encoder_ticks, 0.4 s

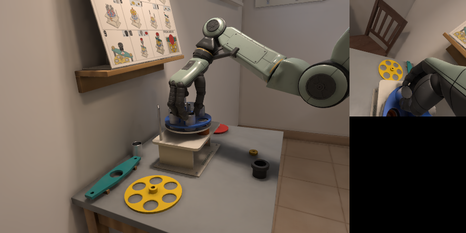R joints 39 25 93 39 -106 -63, 571 -229 177, 0 2 -100, 77 64 1, 28, tips 19 32 148, 31 79 150, 8 79 150, -14 51 67. Torso joints 657. Camera 500 439 397, 17 -93 -32, -99 -15 -6
2487,2330,3110,2487,842,1328,28,19,32,148,31,79,150,8,79,150,-14,51,67,657

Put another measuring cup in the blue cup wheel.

2487,2329,3110,2487,842,1328,30,20,31,148,31,80,150,8,80,150,-14,51,67,657
